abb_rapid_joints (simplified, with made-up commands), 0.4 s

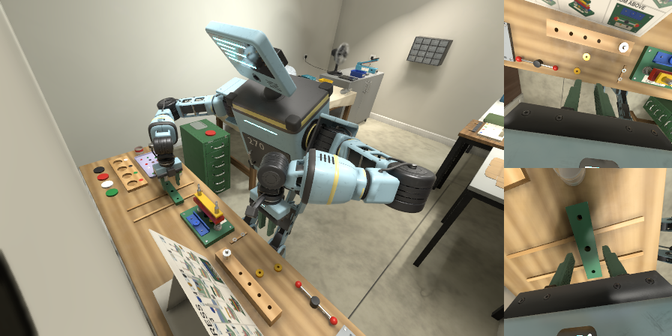R joints 93 58 -83 118 77 -87 -22, 423 -273 62, -1 -1 -100, -99 16 0, 52. L joints 134 59 -103 120 -78 89 -126, 417 271 220, 0 0 -100, -11 -99 0, 25. Torso joints 444. Base. Camera 804 539 761, -62 -54 -58, -68 73 5
T_ROB_R: MoveAbsJ [93.2,58.2,-83.4,117.6,76.7,-86.7,-21.7], v10, fine, tool0;
T_ROB_R: g_MoveTo 52.5;
T_ROB_L: MoveAbsJ [133.8,58.8,-103.1,120.1,-77.8,89.3,-126.2], v10, fine, tool0;
T_ROB_L: g_MoveTo 25.1;
Set_torso [444.1];
Set_base [0.0,0.0,0.0];

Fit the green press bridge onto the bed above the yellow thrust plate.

T_ROB_R: MoveAbsJ [92.2,57.3,-86.4,116.0,74.3,-83.4,-21.4], v80, fine, tool0;
T_ROB_L: MoveAbsJ [134.0,58.9,-103.0,120.2,-77.6,89.5,-126.1], v10, fine, tool0;
Set_torso [443.0];
Set_base [-0.1,0.0,0.0];
